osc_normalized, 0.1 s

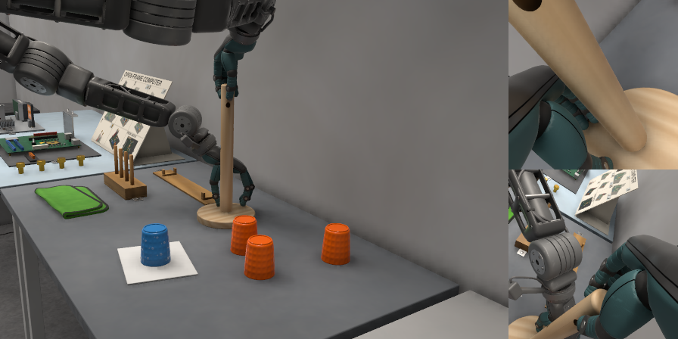R 635 -73 1102, -1 -2 -100, 17 99 -2, 21, tips 16 30 124, 21 66 125, 3 67 126, -13 59 121. L 666 -46 833, -3 -10 -99, -88 47 -2, 42, tips 15 -19 124, 21 -76 126, 4 -76 125, -13 -76 122. Base. Camera 6 -1094 1262, 55 79 -27, 82 -57 2

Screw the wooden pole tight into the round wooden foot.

[-0.009, 0.001, 0.001, 0.002, -0.002, -0.266, 0.87, 0.000, 0.013, -0.006, 0.000, -0.006, 0.000, 0.000, 0.000, 0.000, 0.000, 0.000, 0.000, 0.000, 0.000, 0.000, 0.000, 0.000, 0.000, -0.07, 0.000, 0.000, 0.000, 0.000, 0.000, 0.000, 0.000, 0.000, 0.000, 0.000, 0.000, 0.000, 0.000, 0.000, 0.000]
